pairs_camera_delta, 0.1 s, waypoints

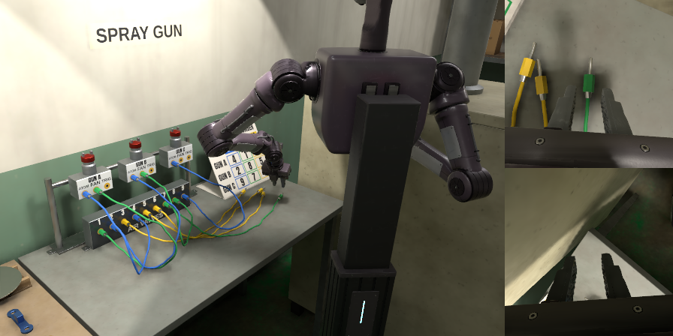R 466 -2 1631, -12 64 76, -7 76 -65, 28. L 112 65 1775, 16 62 77, 93 17 -34, 28. Base. Camera 846, 3 -92 -40

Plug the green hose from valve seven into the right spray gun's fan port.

R: position x=+0 y=+0 z=+0 rotation rx=+0.2 ry=-0.2 rz=-0.3 | L: position x=+0 y=+16 z=+6 rotation rx=+0.4 ry=-0.4 rz=-0.2 | base forward=+0 left=+0 turn_left=+0.0
